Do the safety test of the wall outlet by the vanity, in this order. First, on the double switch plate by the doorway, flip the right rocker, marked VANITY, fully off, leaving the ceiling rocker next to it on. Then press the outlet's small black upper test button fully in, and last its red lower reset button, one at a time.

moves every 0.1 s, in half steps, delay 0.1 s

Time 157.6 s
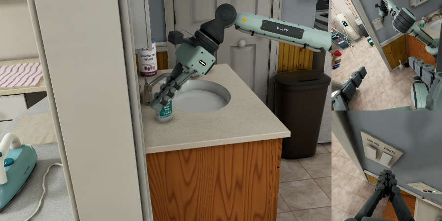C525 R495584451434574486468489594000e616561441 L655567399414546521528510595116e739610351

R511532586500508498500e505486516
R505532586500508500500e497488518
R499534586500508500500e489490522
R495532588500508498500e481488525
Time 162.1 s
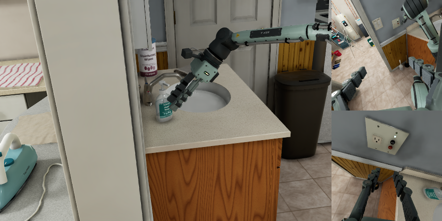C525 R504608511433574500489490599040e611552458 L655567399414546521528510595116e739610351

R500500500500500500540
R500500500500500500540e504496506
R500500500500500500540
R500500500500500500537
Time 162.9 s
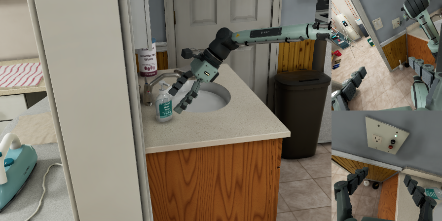C525 R504608511433574500489490599109e612551459 L655567399414546521528510595116e739610351

hold
hold
hold
hold
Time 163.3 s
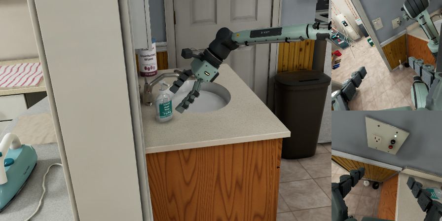C525 R504608511433574500489490599116e612551459 L655567399414546521528510595116e739610351

hold
hold
hold
hold
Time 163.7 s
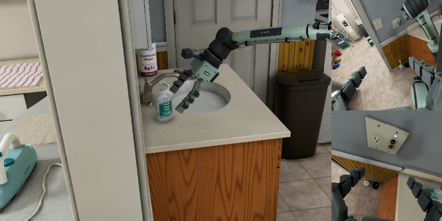C525 R504608511433574500489490599116e612551459 L655567399414546521528510595116e739610351

done
